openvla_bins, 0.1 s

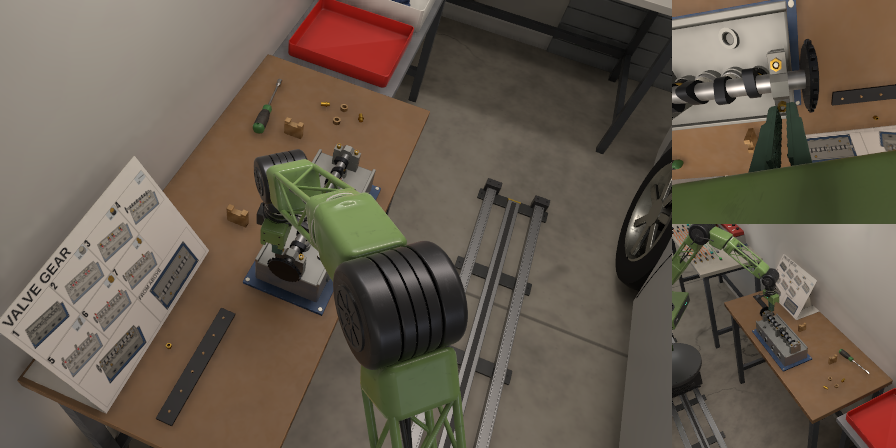R -123 54 1259, -11 58 81, -25 77 -59, 9. Base. Camera 1205, 11 -58 -81

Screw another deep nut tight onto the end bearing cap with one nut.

128 128 128 127 138 140 0 128 128 128
